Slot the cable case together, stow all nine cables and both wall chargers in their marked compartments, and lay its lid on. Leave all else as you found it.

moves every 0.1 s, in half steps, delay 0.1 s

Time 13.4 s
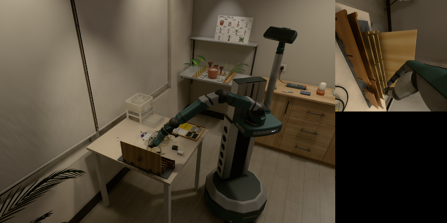C530 R472744566442571541454513412000t515536624i516557625m506544574e590662592

hold
hold
R483528482
R465556466499498497500
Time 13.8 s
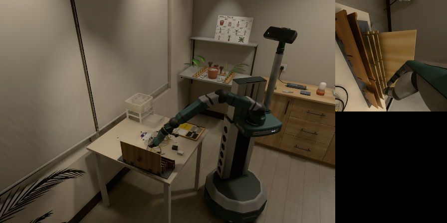C530 R471745565442571540454513412000t515536624i516557625m506544574e589664591

R462572462
R473564471500498500500
R488548485
R495538492
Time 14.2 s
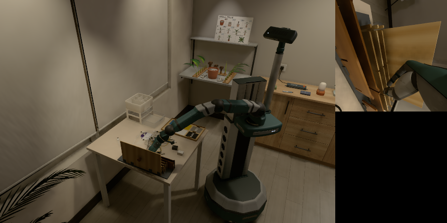C530 R465758559443572540455513411000t515536624i516557625m506544574e584681588

R499530497
R501522498500500500500
R503518499
R501516498
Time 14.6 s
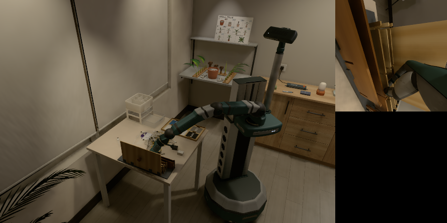C530 R465762559443572539455513411000t515536624i516556625m506544574e583684588

R500514500
hold
R500510500i499505501
hold
R500506500i499506502
R500486500i499507502
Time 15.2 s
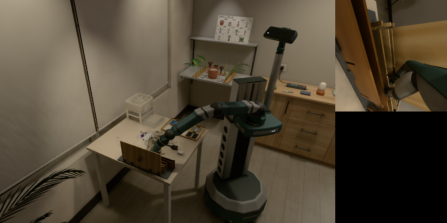C530 R465763559442572539455512411000t515536625i516554624m506544574e583685588

R499464502i499508502
R499444502
R500442504i500501500
R499442502i500497499
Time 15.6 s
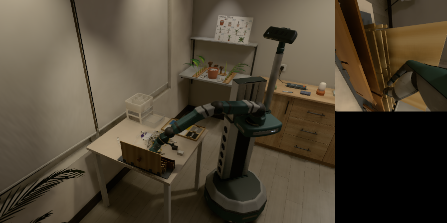C530 R465755558443572539456513411001t515536624i516561626m506544575e585679588

R500448500
R502466501
Ri500499500
R499498502
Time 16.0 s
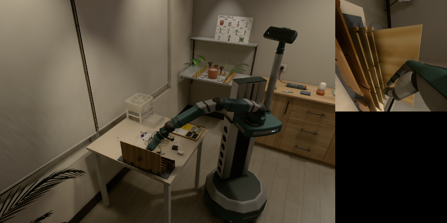C530 R465747558443572539456513411000t515536624i516558626m506544574e586675588

hold
hold
hold
hold
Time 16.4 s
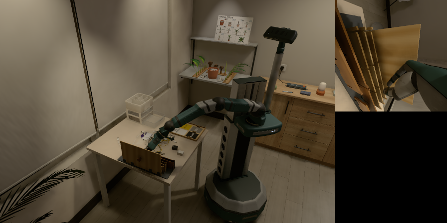C530 R465747559443572539456513411000t515536624i516558626m506544574e586675588

hold
hold
hold
hold
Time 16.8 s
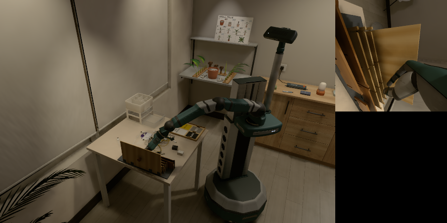C530 R465747559443572539456513411000t515536624i516558626m506544574e586675588

R500530500
R500558500
R500564500
R498546499
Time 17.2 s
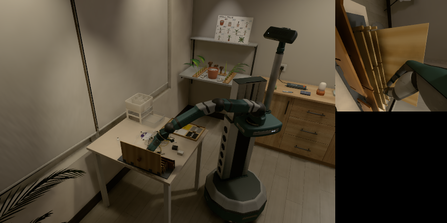C530 R465752559443572540456513411000t515536624i516558626m506544574e585678588

R500532500
R500528500
R500522500
R502518501
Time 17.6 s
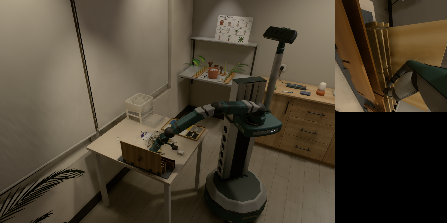C530 R465761559443572540455513411000t515536624i516558626m506544574e584684588

R500514500
R500514500
hold
R500510500
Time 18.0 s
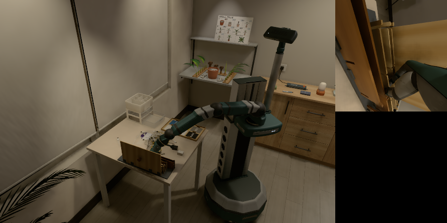C530 R465763559443572539455513411000t515536624i516555625m506544574e583685588

Ri499504501
R500508500i499505501
Rt500502499i500502500
Rt501507498i501496499m500500498
R500506500t501512496i501492497m500500497
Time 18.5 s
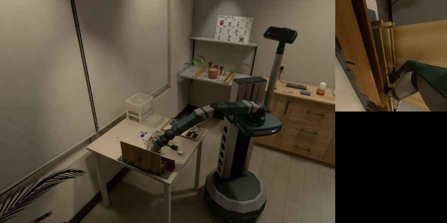C530 R465763559443572539455512412000t515536624i517553624m506544574e583685588

Rt501513496i502491497m500500497
Rm500500497
Rm500500497
Ri501491496m500500497
Rm500500497
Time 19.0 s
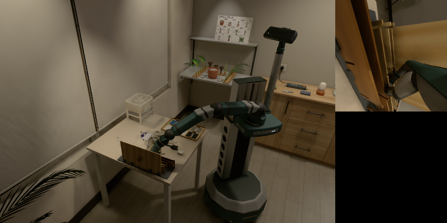C530 R465763558443572539455513411000t515538624i517552625m506544569e583685588

hold
Rm500500497
R499502502
R499492502m500500497
R499482502
R499472502t501510496i501493497m500501498
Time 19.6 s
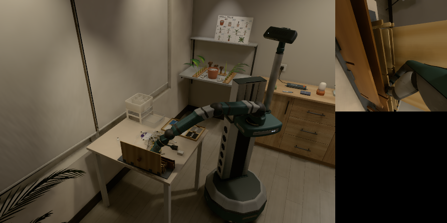C530 R465763558443572539456513411000t515538624i517553624m506544564e583685588

R501466503t501505498i501496499
R503458507t500504499i500497499
R505446510t501505499i501496499
R510432518500502500500t501507498i501494498
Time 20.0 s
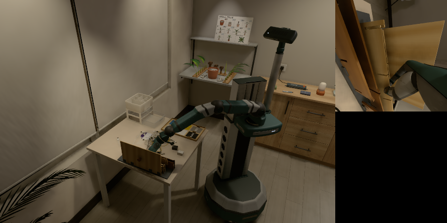C530 R465755559443572540455513411000t515538624i516553625m506545563e584680588

R513426525t502505498i501495498
R513424527500504500500i500496498m500500501
R512428526t501504499
R506454516m500499501
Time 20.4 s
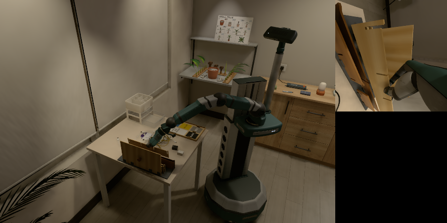C530 R468740564443572541454513412000t515538624i516553624m506545564e588667591

R503482507m500499501
hold
R499500502
hold
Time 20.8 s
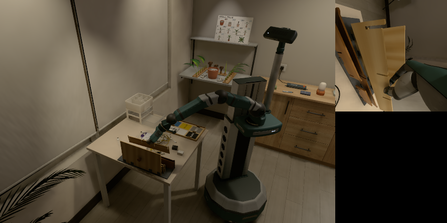C530 R468736565444572541453513413000t515538624i516553624m507544565e589663592

hold
R540480508
R578458519
R601444524
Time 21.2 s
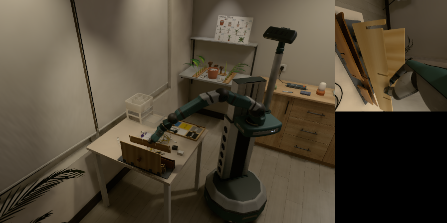C530 R476732567443571541453513412000t515538624i516553624m507544565e595653593

R598450524t501506498i501495498
R592454523t501507498i501493498m500501499
R586456521t501509497i501492497
R557470515t501510497i501491497m500500498
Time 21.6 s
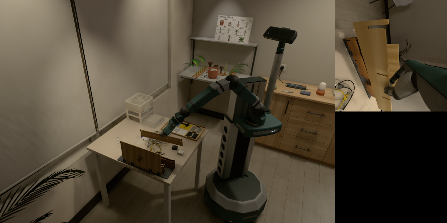C530 R493724571443571541454513412000t515538624i517553625m507545564e606639596

R522490507t502511496i502490496m500500499
Rt501509497i501492497
Rt501505499i501496499
Rt501503499i501497499
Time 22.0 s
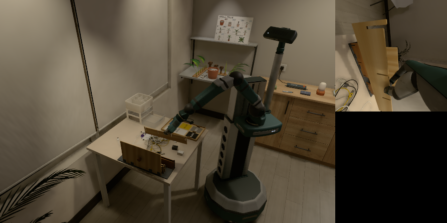C530 R498721572443572541454513412000t515539624i516553625m507545563e612633598

Rm500500501
B503500496
Rt501505499i500496499m500499502 B513500486
B527499470
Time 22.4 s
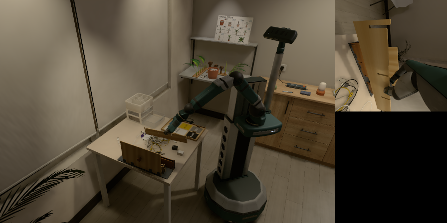C530 R497721573444572541453513413000t516538624i517553625m507545564e612633597

R501500498 B541498455
R500500500 B552497443
Ri501494498 B560497435
B564496430
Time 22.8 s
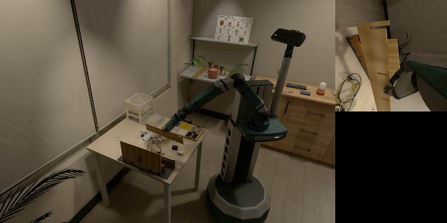C530 R494721580451572550439513422000t516538624i516553625m507544565e611633585

B564496429
R499500504 B562496432
R499500502 B555497441
B544498452
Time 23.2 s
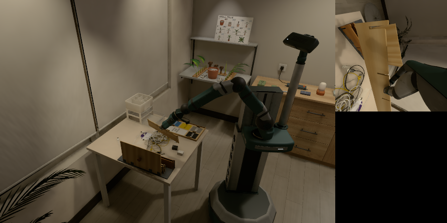C530 R492721587461572558427513433000t516538624i517553625m507544565e608633573

B531499466
R500500502 B517499482
R500500500 B503500494
R500498498 B492500497
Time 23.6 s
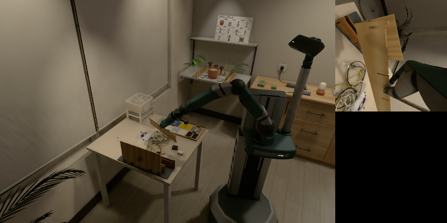C530 R491721589466572561421513440000t516538624i517553625m507544565e605633565

B482500495
B474500492
B466500489
B459500487
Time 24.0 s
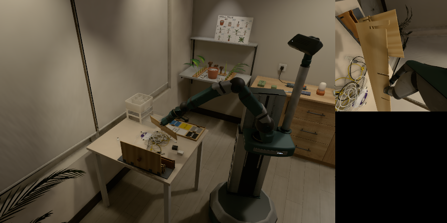C530 R493721601466572561421513441000t516538624i517553625m507544565e607633576

B451500485
B445501484
B439501482
B435501483
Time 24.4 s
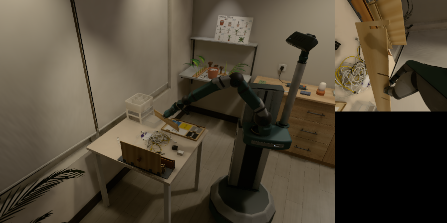C530 R499721631469572562418513444000t516538624i517553625m507544565e612633600

B430501483
B428501481
B426501481
B425501481
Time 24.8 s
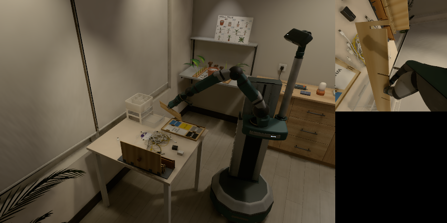C530 R509721667472572564415513448000t516538624i517553625m507544565e620633631

R500500500 B425501480
B426501480
B429501481
R500500496 B432501482
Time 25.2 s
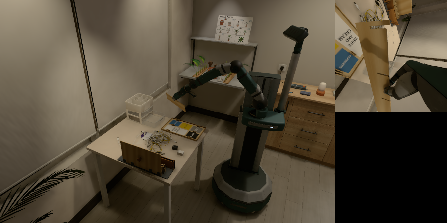C530 R519721701475572565413513453000t516538624i517553625m507544565e627633655

B436501483
B441501485
B447501486
B454501488
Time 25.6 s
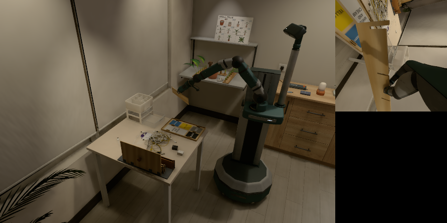C530 R531721733478572566411513457000t516538624i517553625m507544565e637633683

B462501490
B469501493
B478500496
B486500498
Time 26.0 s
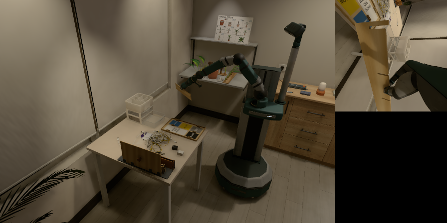C530 R539721752480572567410513459000t516538624i517553625m507544565e644633702

hold
hold
hold
hold
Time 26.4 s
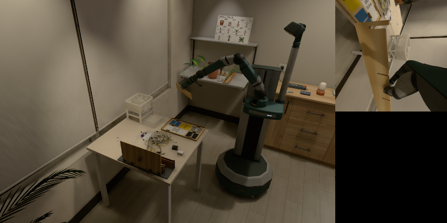C530 R539721754481572567409513460000t516538624i517553625m507544565e645633703

hold
B499500500
B491500500
B480500500
